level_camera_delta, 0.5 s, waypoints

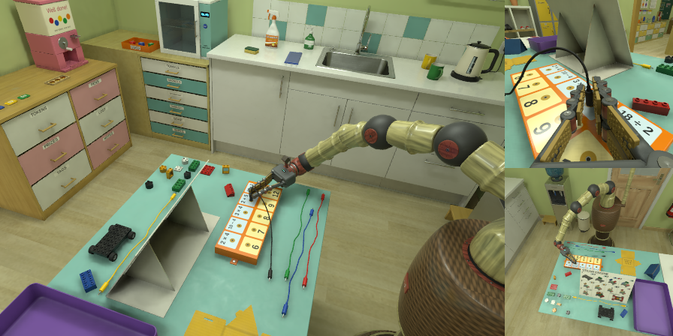R 59 820 928, -79 17 -59, -59 0 80, 12. Base. Camera 887, 4 60 80, 100 -6 0

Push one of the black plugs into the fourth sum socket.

R499499500500500498511
